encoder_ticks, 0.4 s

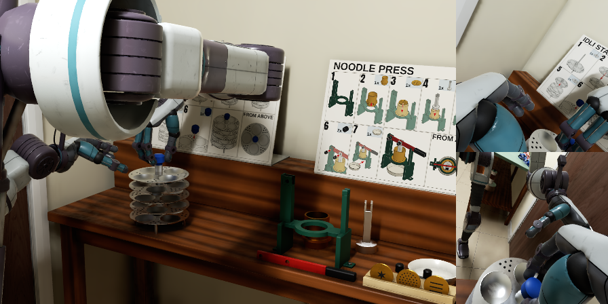R joints 90 14 -88 55 119 -91 -99, 732 32 191, 0 -1 -100, -76 65 0, 26, tips 21 34 153, 34 81 154, 9 81 154. L joints 12 24 -16 123 1 -44 96, 661 125 193, 60 -70 -38, -78 -62 -8, 109, tips 21 7 153, 34 -122 155, 9 -123 154. Torso joints 557. Base. Camera -841 -627 625, 93 28 -24, 29 -96 1
3078,2204,1049,2675,3405,1012,920,26,21,34,153,34,81,154,9,81,154,2179,2325,1865,3446,2063,1549,3139,109,21,7,153,34,-122,155,9,-123,154,557,0,0,2048

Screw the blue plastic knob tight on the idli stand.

3088,2353,1012,2919,3342,1377,1427,7,24,61,144,32,69,150,8,66,149,2180,2325,1865,3447,2063,1548,3139,108,21,6,154,34,-122,155,9,-123,154,557,0,0,2048
